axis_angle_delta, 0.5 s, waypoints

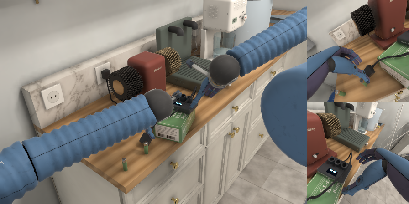R 547 -390 122, 48 7 -88, 14 -99 0, 101, tips 15 -17 141, 23 99 142, 6 100 142, -10 101 137. L 622 -167 75, 14 -30 -94, -99 -8 -12, 54, tips 15 -6 144, 23 -76 143, 6 -76 142, -10 -77 138. Camera 90 355 636, 58 -63 -52, -76 -65 -5

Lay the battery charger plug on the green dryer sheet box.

right position: 2.9 0.4 -3.8; gripper: 10.1; thumb: 0.0 0.0 0.0; index: 0.0 0.0 0.0; middle: 0.0 0.0 0.0; ring: 0.0 0.0 0.0
left position: 0.6 -1.5 -4.3; rotation: -0.13 0.74 0.66 0.7; gripper: 5.4; thumb: 0.0 0.0 0.0; middle: 0.0 0.0 0.0; ring: 0.0 0.1 0.0
